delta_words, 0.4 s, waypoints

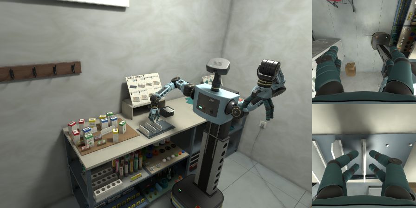R 35 891 1624, 2 100 1, 76 -3 65, 23, tips 18 -20 131, 19 20 131, -19 20 131, -19 -20 131. L 522 387 852, 0 100 0, -62 0 79, 112, tips 19 66 131, 19 -66 131, -19 -66 131, -19 66 131. Base. Camera 969, 3 40 91, 100 -6 0

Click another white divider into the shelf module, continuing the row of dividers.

R left 50 up 80 ccw 20i500500500m500500500r500500500 L right 2 tipaway 0 B500500500
